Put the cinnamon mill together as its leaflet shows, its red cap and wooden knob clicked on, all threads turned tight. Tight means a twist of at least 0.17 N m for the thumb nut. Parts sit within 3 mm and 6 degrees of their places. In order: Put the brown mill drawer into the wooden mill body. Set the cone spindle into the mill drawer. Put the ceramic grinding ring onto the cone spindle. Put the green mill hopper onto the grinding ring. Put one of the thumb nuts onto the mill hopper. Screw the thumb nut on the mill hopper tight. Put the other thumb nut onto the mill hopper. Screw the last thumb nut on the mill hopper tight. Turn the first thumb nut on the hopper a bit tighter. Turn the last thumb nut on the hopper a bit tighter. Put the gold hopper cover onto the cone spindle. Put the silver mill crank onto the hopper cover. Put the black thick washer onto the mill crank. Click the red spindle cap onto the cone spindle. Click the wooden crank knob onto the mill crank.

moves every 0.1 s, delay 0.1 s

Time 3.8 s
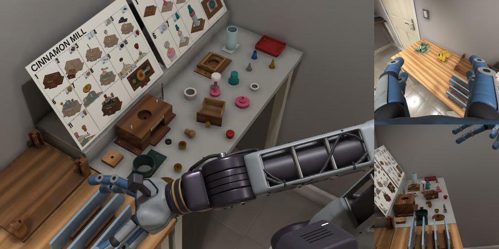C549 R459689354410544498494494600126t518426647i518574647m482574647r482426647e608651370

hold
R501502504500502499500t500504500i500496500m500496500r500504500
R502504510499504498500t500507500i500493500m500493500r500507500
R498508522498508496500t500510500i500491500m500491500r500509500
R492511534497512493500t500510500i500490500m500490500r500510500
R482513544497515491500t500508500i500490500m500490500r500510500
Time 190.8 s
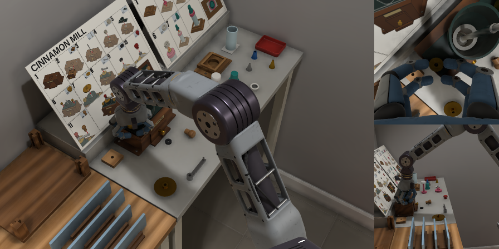C549 R457781485494598520596501527025t518479631i518520631m482515631r482486631e518679410

Rr500505500
Rr500505500
Rr500505500
Rt500503499i500499499r500500499
Rt500511496i500488494m500488494r500510493
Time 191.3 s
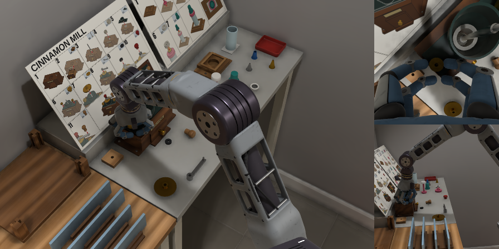C549 R457781485494598520596501527026t518478631i518520631m482516631r482493631e518679410

Rt500517491i500477486m500478486r500519485
Rt500519488i500472481m500472479r500523480
Rt500517490i500475484m500480487r500517487
Rt500514493i500478488m500484492r500515491
Rt500510495i500483492m500489495r500510495
Rt500509496i500485494m500491496r500508496
Ri500485493
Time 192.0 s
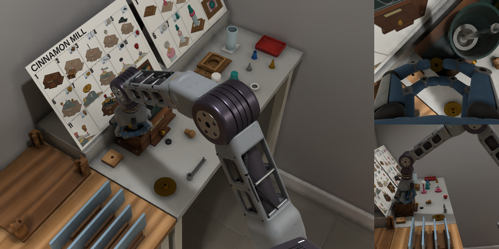C549 R457781485494598520596501527018t518483630i518518631m482509628r482498628e518679410

hold
R500500500500505500500
R499500500500510500500
R498500500500513500500t500511494i500484491m500490494r500510493
R498500500500513500500t500513492i500481489m500487492r500513491
R499500500500509500500t500515491i500478487m500484490r500515489
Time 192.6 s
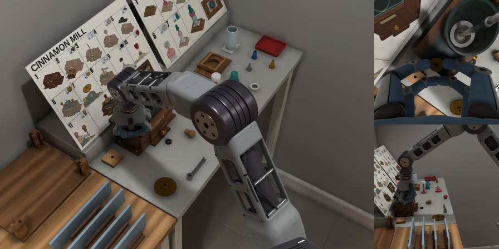C549 R456781485496598521599501514018t518483631i518518630m482509628r482498628e517680410

Rt500513493i500481489m500487492r500513491
Rt500514492i500478487m500485490r500515489
Rt500516490i500476485m500482488r500517487
R500500500500501500500t500519488i500472481m500479484r500521483
R499500500500506500500t500520487i500471480m500478483r500522482
R498500500500512500500
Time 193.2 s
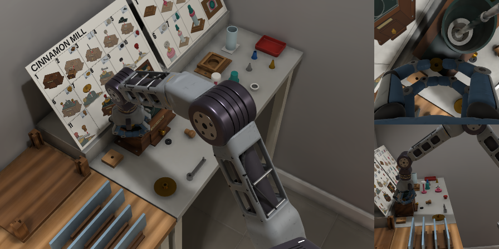C549 R456781485498598521600501508018t518483630i518517630m482509628r482498628e516680410

R498500500500516500500
R498499500500516500500
R498499500500516500500
R498500500500516500500
R498500500500516500500
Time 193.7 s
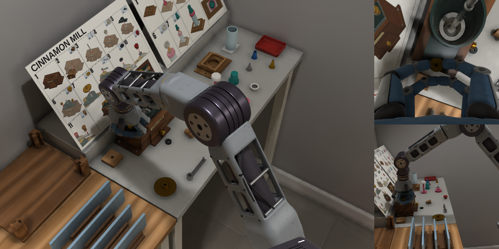C549 R455781485503598521599501484017t517484630i518517630m482509628r482498628e514682411

R498499500500515500500
R499499500500510500500
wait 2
Rt501515491i499477486m500482488r500517487
R500500500t500505497i500491496m500493496r500507496
Rt500499500i500499500m500499500r500501500
R500500500500499500500i500499500m500501500r500499500
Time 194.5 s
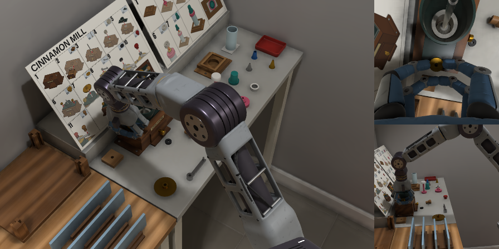C549 R454781485507598520594501465019t517483630i518518631m482509628r482498628e512683412

R501500499500492500500i500500499
R502500499500483500500t500500499i500500499m500500499r500499499
R504500499500474500500t500497499i500502499m500502499r500498499
R505500500500469500500t500493501i500506500m500508500r500491501
R505500500500466500500t501491501i500509500m500512501r500485502
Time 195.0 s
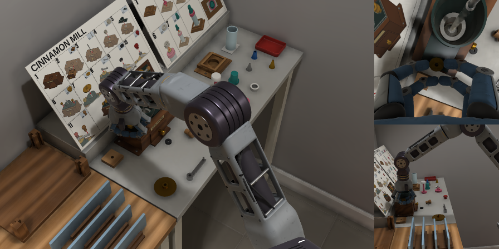C549 R455781485501598521600501491024t517480630i518520630m482512628r482495628e514682411

R505500501500468500500t501495501i500506500m500510502r500483502
R503500501500479500500t501500500i500502500m500507502r500487502
Rt500503500i500498500m500503501
R500500500i500497500
hold
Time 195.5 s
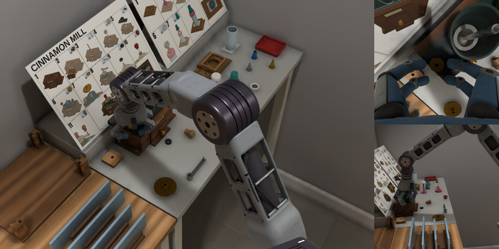C549 R457781485494598520596500528034t518475631i518526630m482523630r482477631e518679410

Rt500504500m500498500r500502500
Rt500506500i500496500m500495500r500505500
Ri500495500
Ri500495500m500495500r500505500
Rt500497500i500495500m500495500r500505500
Ri500495500m500495500r500505500
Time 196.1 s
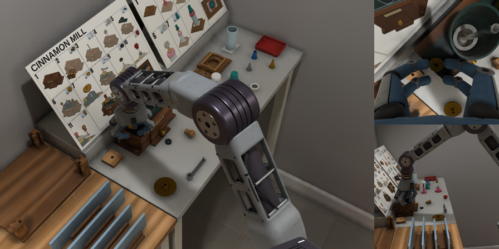C549 R457781485494598520596500528023t518481631i518520630m482519630r482481631e518679410

Ri500501500m500495500r500505500
Ri500501500m500500501r500505500
Rm500501500r500505500
Rr500505500
Rr500505500
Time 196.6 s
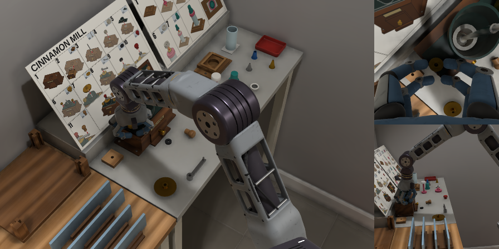C549 R457781485494598520596500527025t518478631i518520631m482516631r482489631e518679410

Rr500505500
Rt500506498i500495497m500494497r500504497
Rt500514494i500483491m500483491r500514490
Rt500519489i500474483m500474482r500521482
Rt500519488i500473482m500473480r500520483
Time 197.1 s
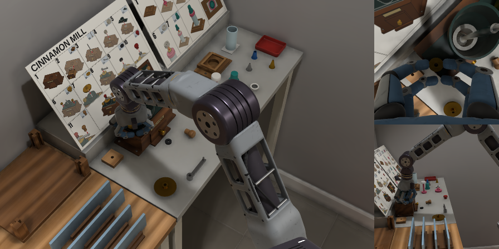C549 R457782485494598520596500527019t518482630i518517629m482514630r482497627e518679410

Rt501516491i500476486m500481488r500517488
Rt501512495i500481491m500487493r500512493
Rt501508497i500486494m500491496r500508496
Rt500510495i500484492m500490495r500510494
Rt500512493i500481489m500487492r500512492
